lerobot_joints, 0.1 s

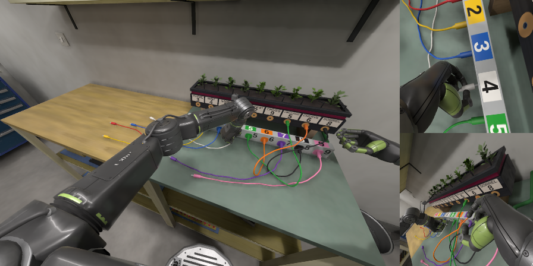R joints 33 61 -14 64 135 -73 5, 517 -400 168, -3 98 -21, 100 3 -1, 9, tips 17 30 106, 18 65 108, 6 43 74, -9 40 66, -21 39 59. L joints 81 -6 -81 48 63 -89 158, 612 -61 30, 33 -49 -81, 9 -84 54, 0, tips 16 -36 106, 18 -58 107, 7 -44 64, -10 -43 57, -21 -42 51. Torso joints 389. Base. Camera 103 13 504, 72 15 -68, 20 -98 0
{"right_j1.pos": 33.4, "right_j2.pos": 61.1, "right_j3.pos": -14.1, "right_j4.pos": 63.8, "right_j5.pos": 135.4, "right_j6.pos": -72.6, "right_j7.pos": 4.9, "right_grip.pos": 9, "right_thumb_x.pos": 17.2, "right_thumb_y.pos": 30.2, "right_thumb_z.pos": 106.2, "right_index_x.pos": 17.5, "right_index_y.pos": 64.6, "right_index_z.pos": 107.6, "right_middle_x.pos": 6.4, "right_middle_y.pos": 43.3, "right_middle_z.pos": 74.3, "right_ring_x.pos": -9.5, "right_ring_y.pos": 40.3, "right_ring_z.pos": 66.0, "right_little_x.pos": -21.4, "right_little_y.pos": 38.8, "right_little_z.pos": 59.5, "left_j1.pos": 81.0, "left_j2.pos": -5.9, "left_j3.pos": -81.0, "left_j4.pos": 47.6, "left_j5.pos": 63.3, "left_j6.pos": -88.9, "left_j7.pos": 157.8, "left_grip.pos": 0, "left_thumb_x.pos": 16.5, "left_thumb_y.pos": -35.9, "left_thumb_z.pos": 105.9, "left_index_x.pos": 18.4, "left_index_y.pos": -57.9, "left_index_z.pos": 107.2, "left_middle_x.pos": 6.6, "left_middle_y.pos": -44.4, "left_middle_z.pos": 63.6, "left_ring_x.pos": -9.9, "left_ring_y.pos": -42.9, "left_ring_z.pos": 56.8, "left_little_x.pos": -21.4, "left_little_y.pos": -41.8, "left_little_z.pos": 51.5, "t1.pos": 388.9, "forward.pos": 0.0, "left.pos": 0.0, "turn_left.pos": 0.0}

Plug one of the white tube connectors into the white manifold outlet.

{"right_j1.pos": 33.7, "right_j2.pos": 60.9, "right_j3.pos": -14.3, "right_j4.pos": 63.5, "right_j5.pos": 135.2, "right_j6.pos": -72.7, "right_j7.pos": 4.9, "right_grip.pos": 9, "right_thumb_x.pos": 16.9, "right_thumb_y.pos": 30.0, "right_thumb_z.pos": 106.1, "right_index_x.pos": 17.3, "right_index_y.pos": 64.3, "right_index_z.pos": 107.5, "right_middle_x.pos": 6.4, "right_middle_y.pos": 43.5, "right_middle_z.pos": 73.8, "right_ring_x.pos": -9.5, "right_ring_y.pos": 40.5, "right_ring_z.pos": 65.4, "right_little_x.pos": -21.6, "right_little_y.pos": 39.4, "right_little_z.pos": 59.3, "left_j1.pos": 81.0, "left_j2.pos": -6.8, "left_j3.pos": -81.1, "left_j4.pos": 45.1, "left_j5.pos": 62.7, "left_j6.pos": -87.3, "left_j7.pos": 156.6, "left_grip.pos": 0, "left_thumb_x.pos": 21.6, "left_thumb_y.pos": -60.8, "left_thumb_z.pos": 88.8, "left_index_x.pos": 23.9, "left_index_y.pos": -34.9, "left_index_z.pos": 90.9, "left_middle_x.pos": 6.6, "left_middle_y.pos": -44.6, "left_middle_z.pos": 62.6, "left_ring_x.pos": -9.9, "left_ring_y.pos": -42.9, "left_ring_z.pos": 55.7, "left_little_x.pos": -21.4, "left_little_y.pos": -41.8, "left_little_z.pos": 50.5, "t1.pos": 388.9, "forward.pos": 0.2, "left.pos": -0.1, "turn_left.pos": 0.0}
